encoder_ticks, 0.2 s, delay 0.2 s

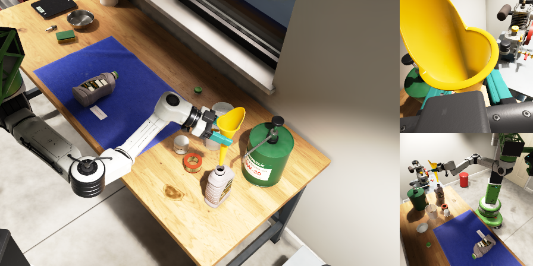R joints 132 87 -95 105 17 -72 87, 343 -710 429, -15 -92 -36, -99 16 0, 51. Torso joints 554. Camera -526 -581 1496, 63 -2 -78, 5 -100 7
3553,3043,969,3242,2243,1227,3041,51,554

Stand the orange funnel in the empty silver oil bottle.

3556,3024,946,3233,2210,1250,3061,45,554
